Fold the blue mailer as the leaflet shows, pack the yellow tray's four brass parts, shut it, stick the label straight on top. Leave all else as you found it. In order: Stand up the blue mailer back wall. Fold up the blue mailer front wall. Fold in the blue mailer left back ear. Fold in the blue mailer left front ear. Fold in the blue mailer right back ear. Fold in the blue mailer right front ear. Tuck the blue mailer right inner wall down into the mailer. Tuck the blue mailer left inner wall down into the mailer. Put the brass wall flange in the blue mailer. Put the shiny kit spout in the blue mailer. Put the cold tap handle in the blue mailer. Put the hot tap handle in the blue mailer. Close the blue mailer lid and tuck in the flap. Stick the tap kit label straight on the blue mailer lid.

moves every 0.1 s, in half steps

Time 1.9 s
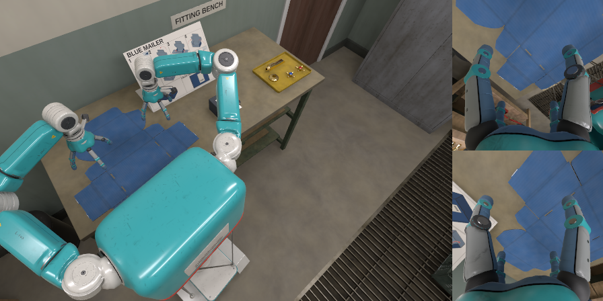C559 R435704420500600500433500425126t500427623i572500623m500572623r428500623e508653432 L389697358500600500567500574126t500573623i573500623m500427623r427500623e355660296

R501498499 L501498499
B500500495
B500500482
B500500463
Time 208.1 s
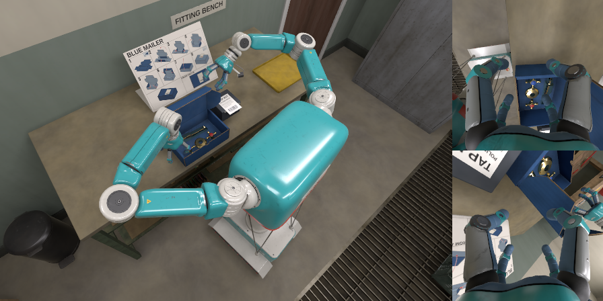C559 R493696454442564450451423458080t500453624i547500623m500547623r454500624e596673492 L457708370494599508401493508080t500547623i547500623m500453623r454500623e439659299

L417478438499496493500
L411476459501486480500e518498443
L404474487506474465500
L403472515512464451500
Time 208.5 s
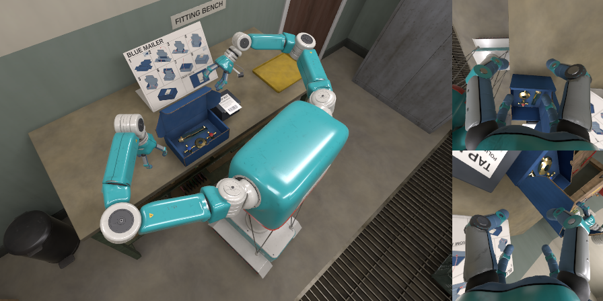C559 R494696454442564451451423458080t500453624i547500623m500547623r454500624e596673492 L439704364507599510400508498080t500547623i547500623m500453623r454500623e443659286

L408476535514458441500
L414476551514454438500
L421476561516454440500
L438476575514458444500
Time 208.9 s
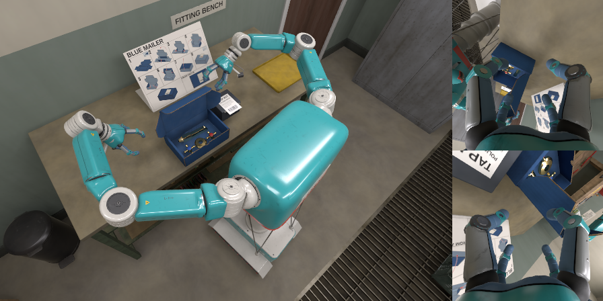C559 R493696454442564451451423458080t500453624i547500623m500547623r454500624e596673492 L419698376546583532423555468080t500547623i547500623m500453623r454500623e438665299

L458478587512462451500
L483484591509468459500
L503488584507476469500
L527494562505486482500
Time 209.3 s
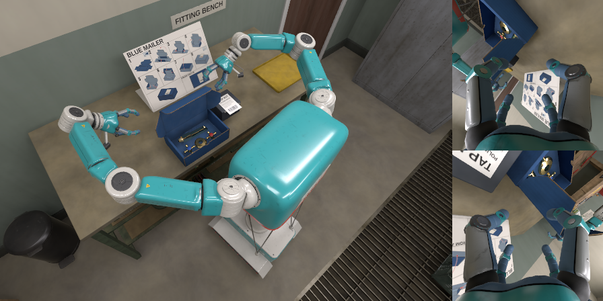C559 R493696454442564451451423458080t500453624i547500623m500547623r454500624e596673492 L417695395559565548449576459080t500547623i547500623m500453623r454500623e435670317

L545500543502494493500
L551502529
L546502521
L528500510
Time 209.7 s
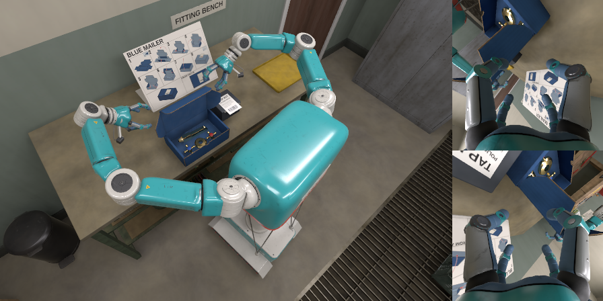C559 R493696454442564450451423458080t500453624i547500623m500547623r454500624e596673492 L427696402559564549451577458080t500547623i547500623m500453623r454500623e435671316

hold
L503496500
hold
L503498497
R503498489 L510498493
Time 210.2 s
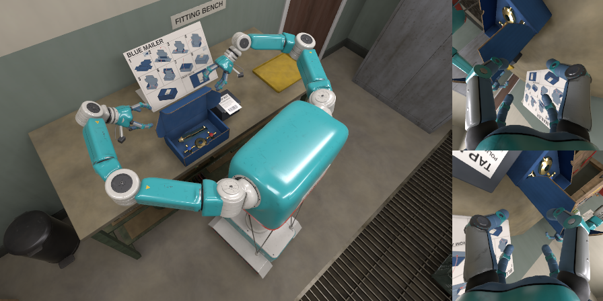C559 R493696454442564450451423458080t500453624i547500623m500547623r454500624e596673492 L427696402559564549451577459080t500547623i547500623m500453623r454500623e435671315

R504498478 L520498490
R500498473 L527496491
R494498476 L527498494
R491498481 L524500500
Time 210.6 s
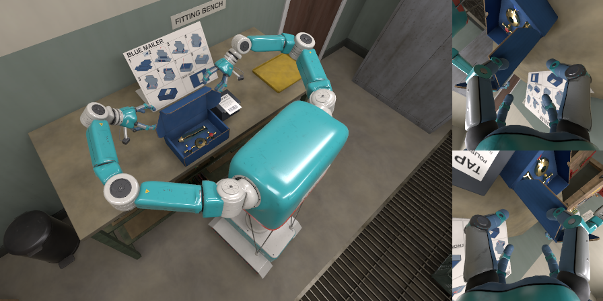C559 R493696450442564451451423458080t500453624i547500623m500547623r454500624e595672492 L431696401559564549451577459080t500547623i547500623m500453623r454500623e435671311

R492498485 L520500504
R494498487 L518498505
R494500487 L517498506
R492500488 L517500506
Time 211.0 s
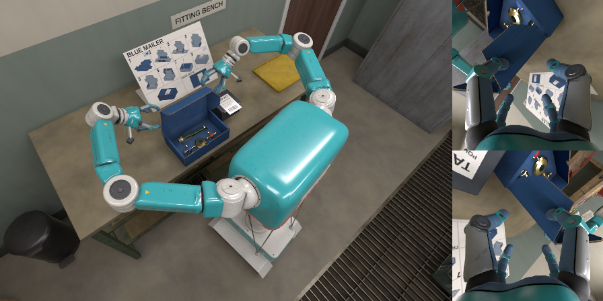C559 R491697447442564450451423458080t500453624i547500623m500547623r454500624e592672491 L436696402559564549451577459080t500547623i547500623m500453623r454500623e435671311

R492500488 L515500508
R492498491 L515500508500498500500
R492500491 L514500509
R492500491 L512500508
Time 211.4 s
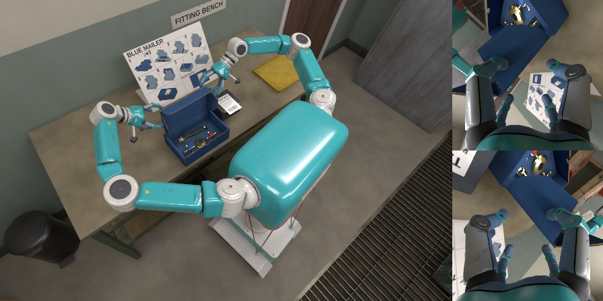C559 R489697445442564450451423458080t500453624i547500623m500547623r454500624e590672491 L438697403559564549451577458080t500547623i547500623m500453623r454500623e435671311

R492500491 L512500508i499500500
R492500491 L514500509
R493500490i499500500 L512500508
hold
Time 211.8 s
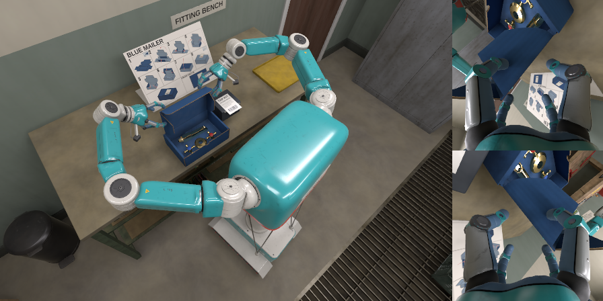C559 R488697444442564450451423458080t500453624i547500623m500547623r454500624e588673490 L440697405559564549451577458080t500547623i547500623m500453623r454500623e435671312

R497498497 L504498502
hold
hold
hold
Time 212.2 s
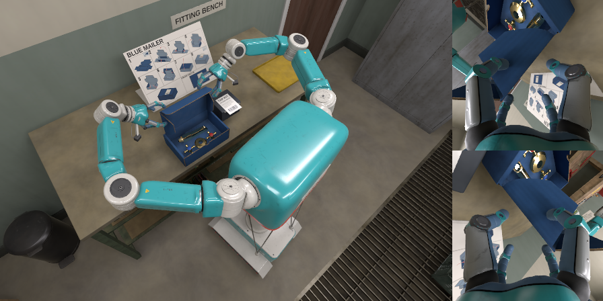C559 R487698443442564450451423458080t500453624i547500623m500547623r454500624e588673490 L441697405559564549451577458080t500547623i547500623m500453623r454500623e435671312

R505500493504500504500 L507500496504500504500
R508504488510498508500 L512504492510502508500i499500501
R514506482512498510500e515488502 L516506485514502512500
R515506478518496514500 L519506480516504515500
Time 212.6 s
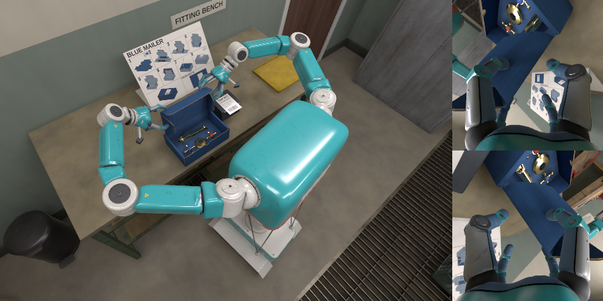C559 R489699441439564454457424452080t500453624i546500623m500547623r454500624e590672490 L443699404556564552445576465080t500547623i546500623m500453623r454500623e435671308

R518510475520496517500 L522508477520504517500
R520514474522496518500 L522514477523504520500
R518518473525494518500i500500501 L524516478524506521500
R518518473527494518500 L524516478523508522500
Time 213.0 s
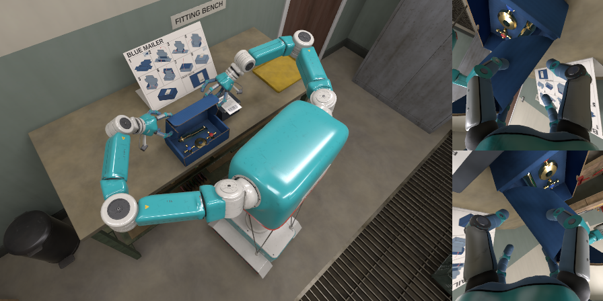C559 R492702437433563461467427439081t500453624i547500623m500547623r454500624e593669491 L447701400550563560435573478080t500547623i547500624m500453623r454500623e437672297

R517520474526494520500 L521520481522506521500i499500500
R515522478525494518500m500499500 L519520483523506520500
R512526481526494517500 L518522484524506521500
R511524482526494517500m500498501 L515522487522504521500
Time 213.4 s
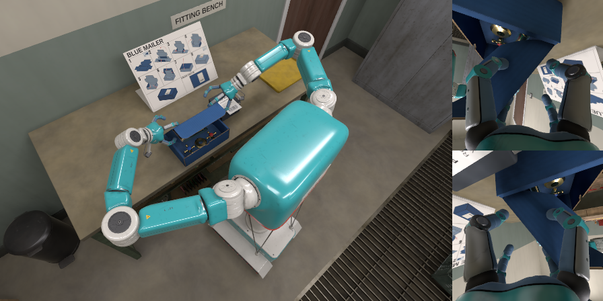C559 R495707432425559470482438424082t500453624i547500624m500548623r454500624e594670491 L451707395542559569422562495080t500547623i547500623m500453623r454500623e439673288

R508520485522496515500i499500500 L512520489519504518500
R506518489516496512500 L510516493516504515500
R503514494512498508500m500497500 L506510497511502512500i498500499
R502508496510500505500 L504506499507502507500
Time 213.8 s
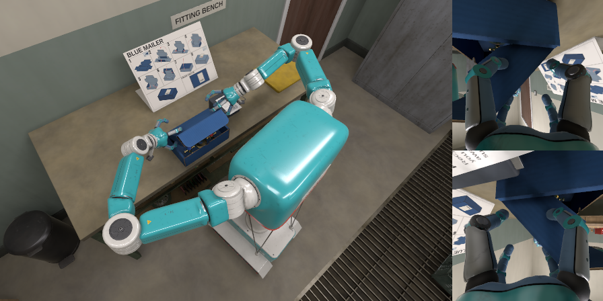C559 R497710430421556474489446417081t500453624i547500624m500548624r454500624e593675492 L453710394538556573416554502080t500547623i548500623m500453623r454500623e441675283

R500504500506500503500
R500502500m500497500 Li497500500
Ri499500500
Ri498500499
R501498501e499492499 L501496499
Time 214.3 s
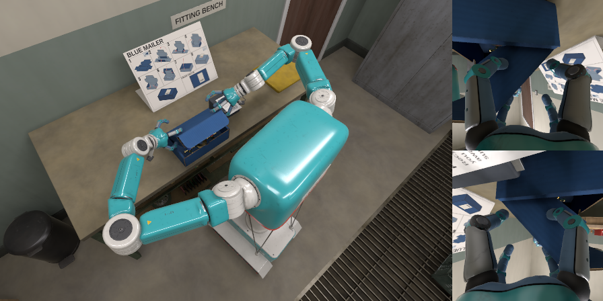C559 R497710430420555475490447416081t500453624i547500623m500548623r454500624e593676492 L453711394538556573415553503080t500547623i548500623m500453623r454500623e441675283

R514482509m500496499 L496496496e503490497
R528462513503500497500 L492494494i496500501e503490494
R534446504510498491500 L490494492
R533440489522498480500i500500501m500501500 L491496490
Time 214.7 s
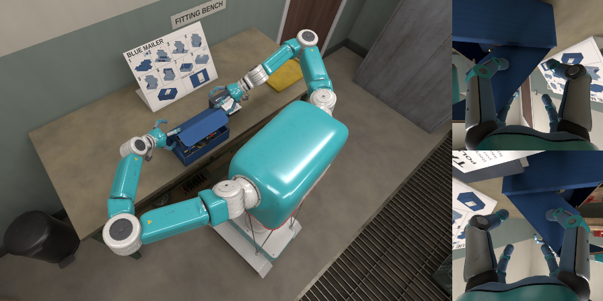C559 R501704432422558476488450414078t500453624i546500623m500544622r454500624e598667491 L451710393538556574416553503081t500547623i547500623m500453623r454500623e441674282

R529438463536494462500m500502501
R523436442551492449500
R502448422555492445500i501500500 Li498500500
R477464410554492446500m500501500
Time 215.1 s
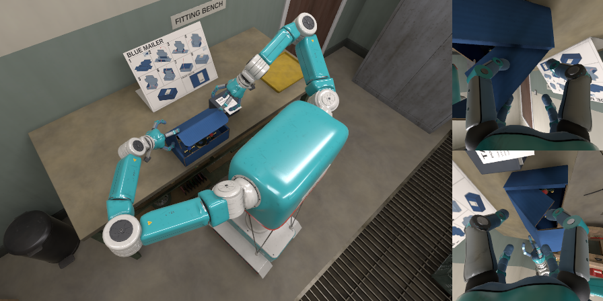C559 R506693421447585498482486403080t500453624i546500623m500546623r454500624e581642478 L450710393538556574416553503081t500547623i546500624m500453623r454500623e441674282

R453484407545492454500 Li499500500
R441500411536494462500
R445508428528496472500e404486377 Li500500499
R459506446521498481500 Lm500502499
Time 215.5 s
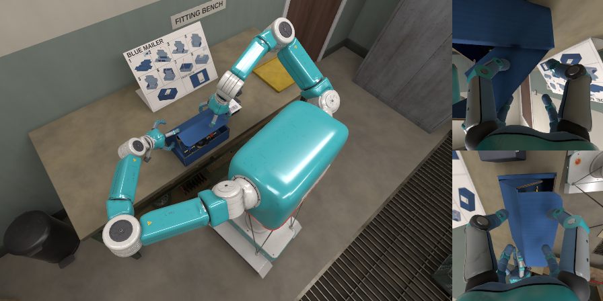C559 R497692405472594520487517402080t500453624i547500623m500547623r454500624e554633449 L450710393538556574416554503081t500547623i545500623m500453623r454500623e441674282

R477502469510498491500 Li501500500
hold
Li501500500
Li501500500
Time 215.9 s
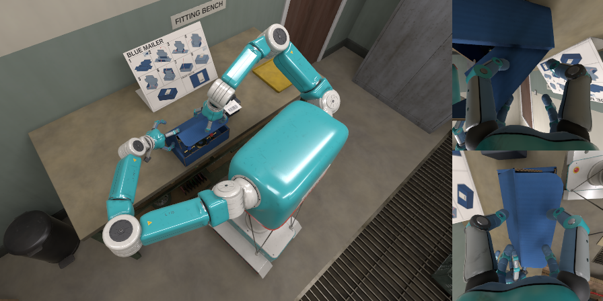C559 R493693400478594526489524404080t500453624i547500623m500547623r454500624e550634442 L450710393538556574416554503080t500547623i546500623m500453623r454500623e441674282

R501500499 Lm500501500
R500512500
R499526501 Lm500501501
R499532501
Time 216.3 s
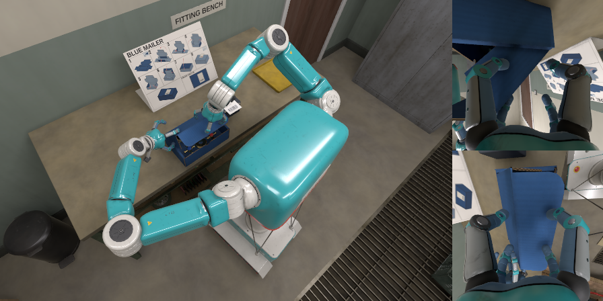C559 R493696400478594526489524404080t500453624i547500623m500547623r454500624e549635443 L450710393538556574416554503080t500547623i546500623m500453623r454500623e441674282

R499532501
R496532504
R492532510
R491530514 L500498500
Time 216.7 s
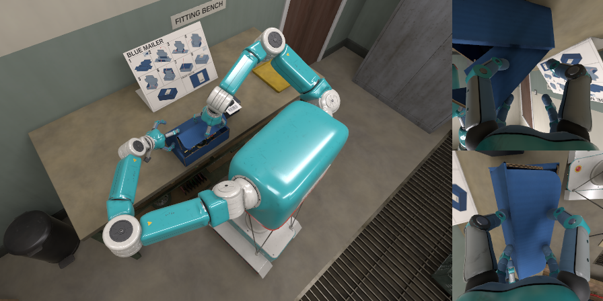C559 R492702401478594526489524404081t500453624i547500623m500547623r453500624e547639444 L450710392538556574416553503079t500547623i546500623m500454623r454500623e441674282

R488528516t500501499i499500500 Lm500499500
R488530516
R490530512i498500500m500499500r500500499e496512504 L497494497
R497532506t500501500 L484482485
